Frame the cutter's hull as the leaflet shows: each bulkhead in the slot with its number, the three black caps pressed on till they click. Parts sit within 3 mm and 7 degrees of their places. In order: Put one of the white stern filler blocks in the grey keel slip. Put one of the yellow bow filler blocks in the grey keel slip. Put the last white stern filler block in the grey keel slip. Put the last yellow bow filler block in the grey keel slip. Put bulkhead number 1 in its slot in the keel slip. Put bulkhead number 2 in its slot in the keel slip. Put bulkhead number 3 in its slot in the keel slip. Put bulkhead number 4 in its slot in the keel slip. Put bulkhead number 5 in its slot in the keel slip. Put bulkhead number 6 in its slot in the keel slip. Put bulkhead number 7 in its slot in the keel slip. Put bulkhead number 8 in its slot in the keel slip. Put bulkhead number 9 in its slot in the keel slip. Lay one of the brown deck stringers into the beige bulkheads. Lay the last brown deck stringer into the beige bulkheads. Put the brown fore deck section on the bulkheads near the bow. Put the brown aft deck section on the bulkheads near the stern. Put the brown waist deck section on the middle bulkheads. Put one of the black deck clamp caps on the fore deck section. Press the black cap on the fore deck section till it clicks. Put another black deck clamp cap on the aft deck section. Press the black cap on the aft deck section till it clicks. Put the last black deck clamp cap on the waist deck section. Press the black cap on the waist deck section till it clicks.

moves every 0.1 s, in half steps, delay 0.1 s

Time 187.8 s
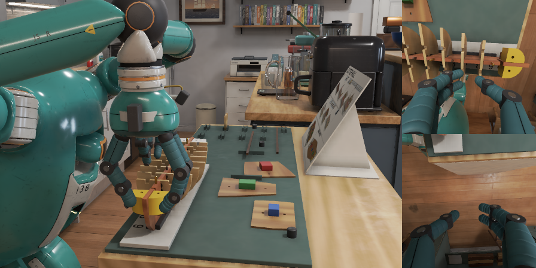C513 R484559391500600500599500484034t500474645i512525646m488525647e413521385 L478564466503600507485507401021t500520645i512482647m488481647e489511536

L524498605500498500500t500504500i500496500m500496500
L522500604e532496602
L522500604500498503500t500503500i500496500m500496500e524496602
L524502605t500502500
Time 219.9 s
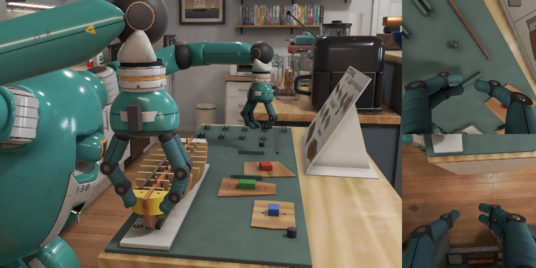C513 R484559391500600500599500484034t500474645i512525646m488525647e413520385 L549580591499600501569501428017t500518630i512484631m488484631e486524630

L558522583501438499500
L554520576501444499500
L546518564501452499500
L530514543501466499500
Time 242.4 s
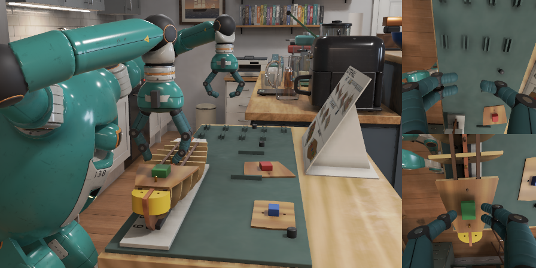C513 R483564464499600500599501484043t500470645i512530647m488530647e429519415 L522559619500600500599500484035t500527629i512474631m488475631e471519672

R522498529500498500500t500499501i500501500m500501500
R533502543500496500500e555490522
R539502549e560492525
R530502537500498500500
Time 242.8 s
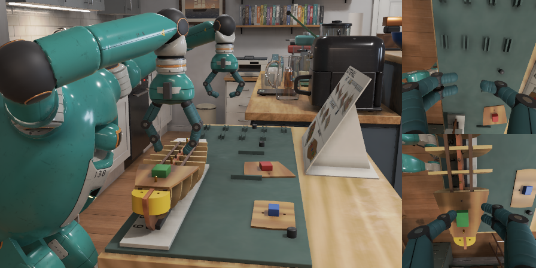C513 R489562471499600500599501486044t500469646i512530647m488530647e439518418 L522559619500600500599500484035t500527629i512474631m488475631e471519672

R525504532500498500500
R528504534
R539506549500496500500t500499500
R553508566500494500500
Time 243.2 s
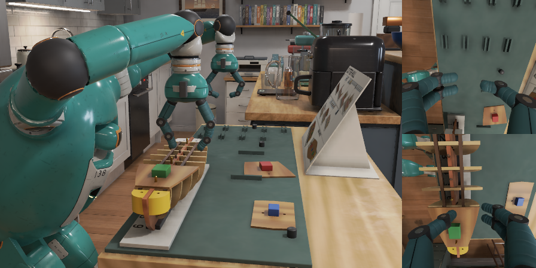C513 R495562479499600500599501487045t500469646i512530647m488530647e449518423 L522559619500600500599500484035t500527629i512474631m488475631e471519672

R561510577500494500500i500501500m500501500
R564512580501494499500e577498568
R562514579501494499500
R562516579499494499500m500501500
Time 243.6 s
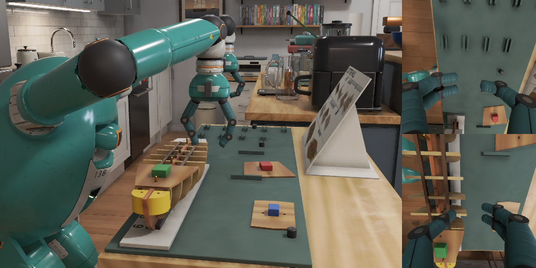C513 R508565494499600500600501492046t500468646i512531647m488531647e466518435 L522559619500600500599500484035t500527629i512474631m488475631e471519672

R562520579500494500500t500499500i500501500
R564528578501494499500
R561534575501494499500m500501500
R560536573500494500500
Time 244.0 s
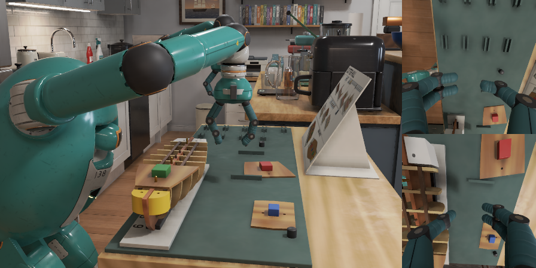C513 R522569512498600499600502496047t500467646i512532647m488531647e480521452 L522559619500600500599500484035t500527629i512474631m488475631e471519672

R561538575499494499500e538516588
R559538576500494497500e531514590
R558536575501494499500t500499500i500501500m500501500
R557540570501494499500
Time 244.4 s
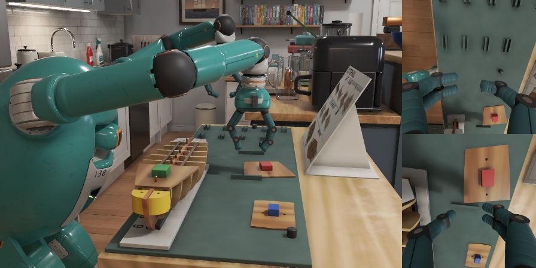C513 R536577528498600499600502501048t500467646i512532647m488532647e489525471 L522559619500600500599500484035t500527629i512474631m488475631e471519672

R546538556
R528532534
R515520516
hold
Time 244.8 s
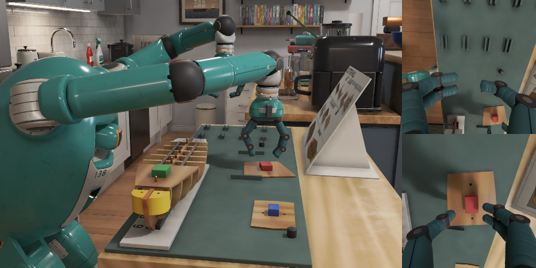C513 R545585540498600499600502504049t500466646i512532647m488533647e493530489 L522559620500600500599500484035t500527629i512474631m488475631e471519672

hold
R500500500
hold
R500504500500498500500
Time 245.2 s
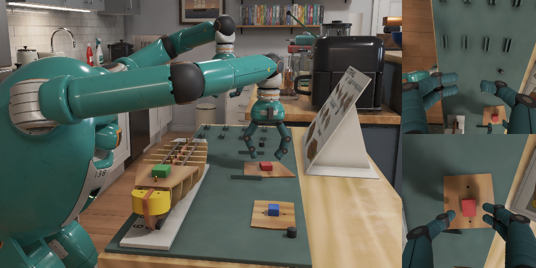C513 R546587541499600500600501504049t500466646i512533647m488533647e493531490 L522559619500600500599500484035t500527629i512474631m488475631e471519672

R500512500
R500522500t500504499i500497499m500498499
R500528500t500513497i500490498m500491498
R500526500t500506500i500495500m500495500
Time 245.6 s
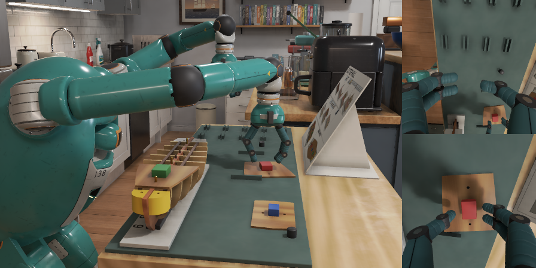C513 R546590541499600500600501504047t500468646i512531647m488532646e493533489 L522559619500600500599500484035t500527629i512474631m488475631e471519672

R500518500i500497501m500496501
R500510500t500503500i500497500m500498500
Rt500499500i500499500m500499500
R500502500t500499500
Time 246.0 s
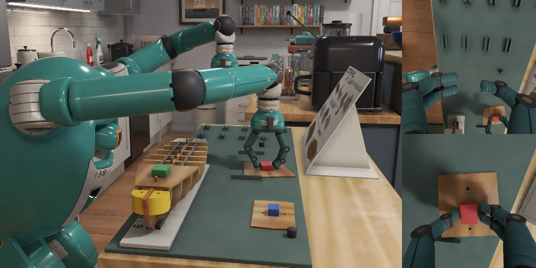C513 R546593541499600500600501505034t500475645i512526647m488526646e493535489 L522559619500600500599500484035t500527629i512474631m488475631e471519672

Rt500503500i500496500m500497500
hold
Rt500504500i500495500m500496500
Rt500503500m500496500
Rt500499500i500499500m500501500
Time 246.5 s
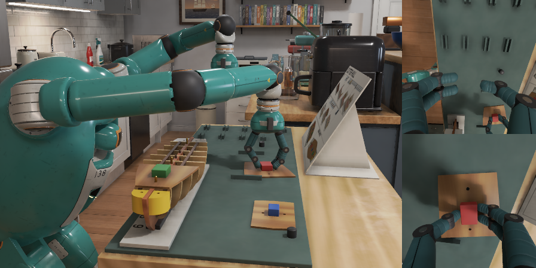C513 R546594541499600500600501505028t500477645i512522647m488523646e493535489 L522559619500600500599500484035t500527629i512474631m488475631e471519672

Rt500511496i500492497m500494498
R500498500t500521491i500484494m500486495
R500482500t500526489i500480493m500482494
R496462499t500523490
R476440490500502500500i500480493m500482494e492460472
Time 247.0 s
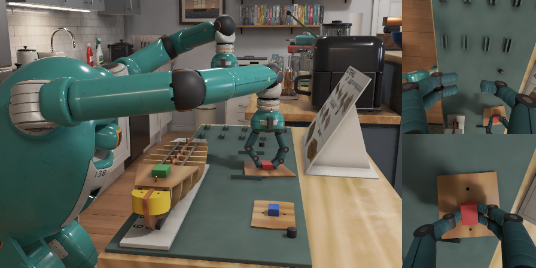C513 R546592541499600500600501505024t500480644i512521646m488521645e493534489 L522559619500600500599500484035t500527629i512474631m488475631e471519672

R455426479500506500500t500521491i500481493m500483494
R438422471500508500500t500520492m500484495
R428426466500508500500t500519492i500482494
R421434465499508501500m500485495
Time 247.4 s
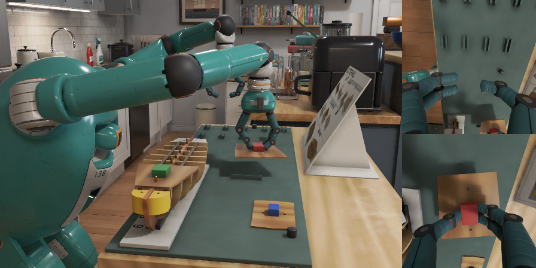C513 R538577537499600500600501501024t500480644i512521646m488521645e491525480 L522559619500600500599500484035t500527629i512474631m488475631e471519672

R421444465500508503500i500483494e474462439
R434460469500506503500t500518493
R452478477499506501500
R461488482
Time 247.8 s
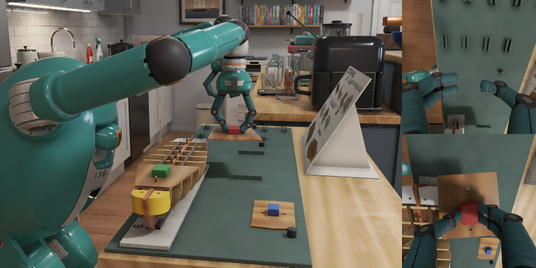C513 R521565529500600500600500496024t500480644i512521646m488521646e486517466 L522559619500600500599500484035t500527629i512474631m488475631e471519672

R456490481500504503500i500484495m500486496
R438490471501508501500
R417490460500510500500
R407494456499510501500t500517494
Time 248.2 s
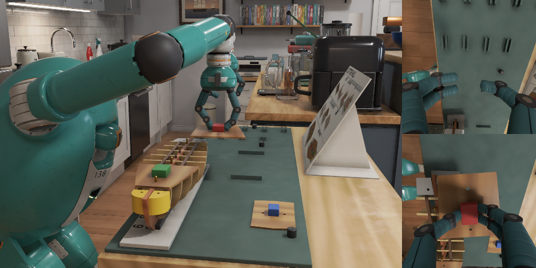C513 R511563525499600499600501491024t500480644i512521646m488521646e482516458 L522559620500600500599500484035t500527629i512474631m488475631e471519672

R410500459500508503500t500516494i500485495m500487496e457484441
R435512471501506501500e468492458
R465520484499504501500t500516494i500486495m500488496
R486516494t500515494m500489496
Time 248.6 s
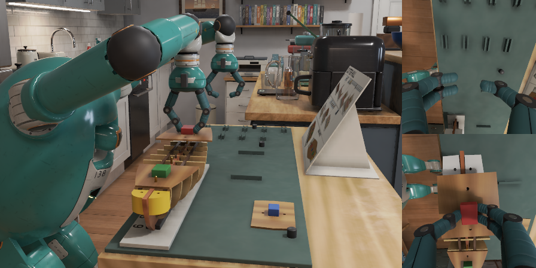C513 R493563516500600499599500485024t500479645i512521646m488521646e473513446 L522559619500600500599500484035t500527629i512474631m488475631e471519672

Rt500515495i500487496
Rt500514495m500489497
hold
hold
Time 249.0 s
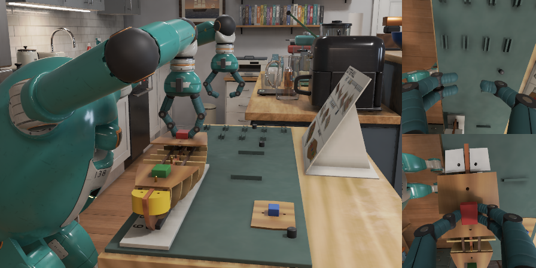C513 R491565516499600499599501484024t500479645i512521646m488521646e473514445 L522559619500600500599500484035t500527629i512474631m488475631e471519672

R501504501501502499500
R501508501501504499500
R500508500i500488496m500490497
R500508500t500513495
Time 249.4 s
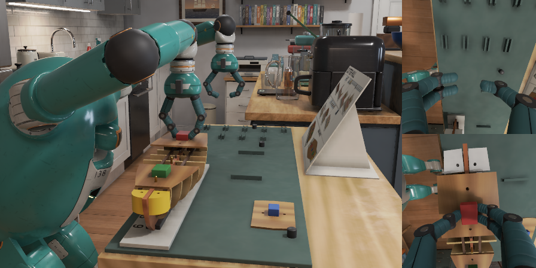C513 R491566516499600499598501483025t500479645i512521646m488521646e473514445 L522559619500600500599500484035t500527629i512474631m488475631e471519672

R500508500
R500508500
R500508500
R500508500
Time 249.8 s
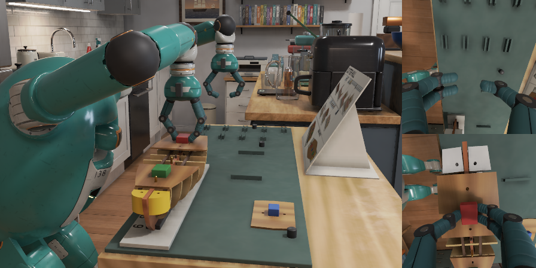C513 R491568516499600499598500482025t500479645i512521646m488521646e473515444 L522559619500600500599500484035t500527629i512474631m488475631e471519672

R500508500
R500508500
R500508500
R500508500
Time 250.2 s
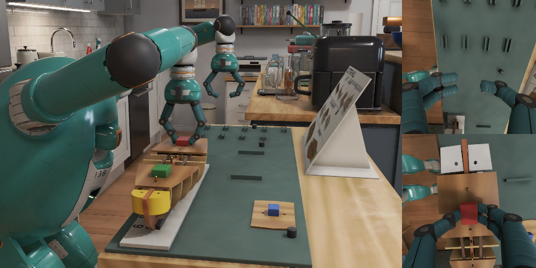C513 R491569516499600499598501483025t500479645i512521646m488521646e474516444 L522559619500600500599500484035t500527629i512474631m488475631e471519672

R500506500
R500506500
hold
hold
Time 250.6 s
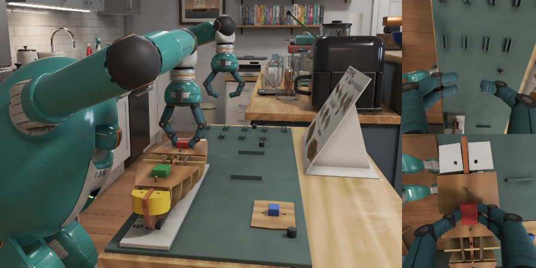C513 R491571516499600499598500483025t500479645i512521646m488521646e474517444 L522559619500600500599500484035t500527629i512474631m488475631e471519672

Rt500510497i500491498m500492498
Rt500503499i500497499m500497499
Rt500499500i500501500m500501500
Rt500498500i500502500m500502500
Rt500497500i500503500m500503500
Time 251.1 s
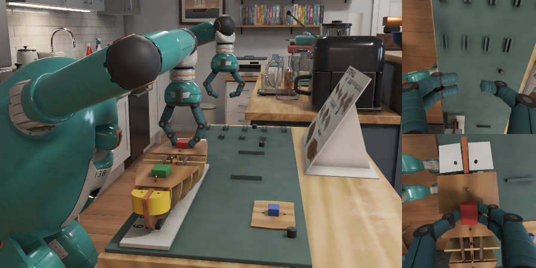C513 R491571516499600499598500483028t500477645i512522647m488523646e474517444 L522559619500600500599500484035t500527629i512474631m488475631e471519672

Rt500496500i500504500m500504500
Rt500493500i500507500m500507500
Rm500505500
hold
Rt500498500
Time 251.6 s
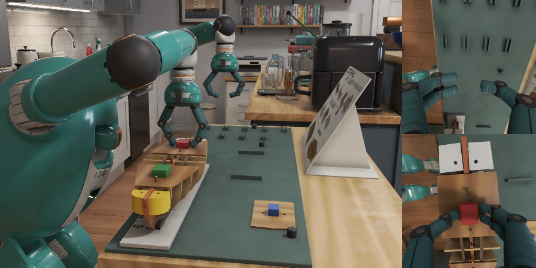C513 R491571516499600499598501483040t500471645i512528647m488528646e474517444 L522559619500600500599500484035t500527629i512474631m488475631e471519672

R500498500m500501500
R500484500
R503470497499498499500
R520458481499486499500
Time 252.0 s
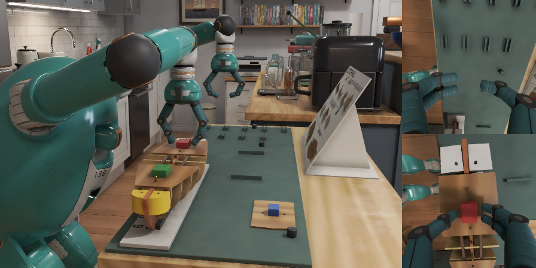C513 R491569516500600499599500483043t500469645i512530647m488530646e474516444 L522559619500600500599500484035t500527629i512474631m488475631e471519672

R537458461500472500500t500499500i500501500
R555478442501458501500
R566504430500450500500
R572518428500448500500
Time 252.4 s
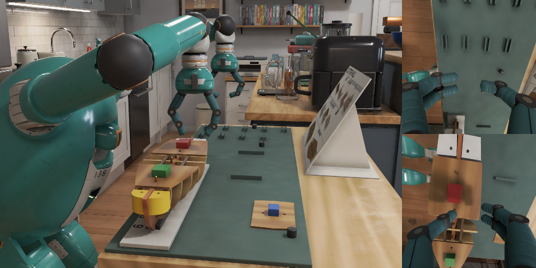C513 R500562506499600500600501507044t500469645i512530647m488530646e471516440 L522559619500600500599500484035t500527629i512474631m488475631e471519672

R572522428500446500500t500499500m500501500e492526480
R571526429497446500500e492520483
R569532431499448499500i500501500m500502500
R568538432499448499500
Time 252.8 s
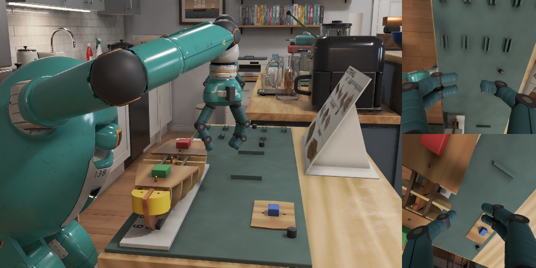C513 R516568490499600500589501545045t500468645i512531647m488530646e469523436 L522559619500600500599500484035t500527629i512474631m488475631e471519672

R566540433499450499500
R565542435499450499500
R565544435500450500500t500499500i500501500
R565544438500452500500
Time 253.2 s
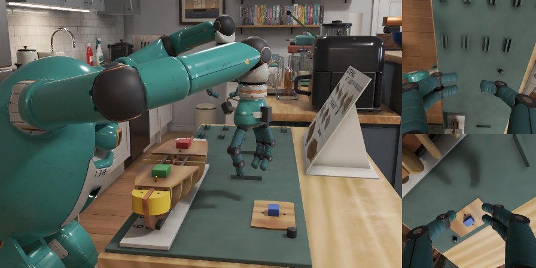C513 R530577475498600500566501575046t500468645i512531647m488532646e470529434 L522559619500600500599500484035t500527629i512474631m488475631e471519672

R558542444499456499500
R540536461500468497500
R520528481500484497500
R507516493499494499500
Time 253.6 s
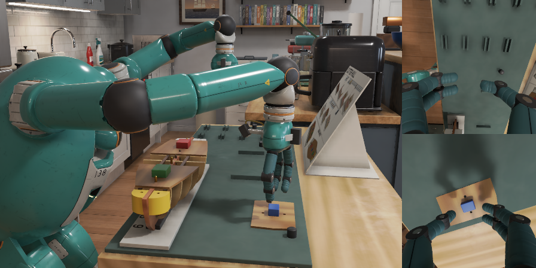C513 R540585465498600500544501590047t500467645i512532647m488532646e473535437 L522559619500600500599500484035t500527629i512474631m488475631e471519672

hold
R500500500
hold
R500502500
R500514500t500503500i500497500m500498500
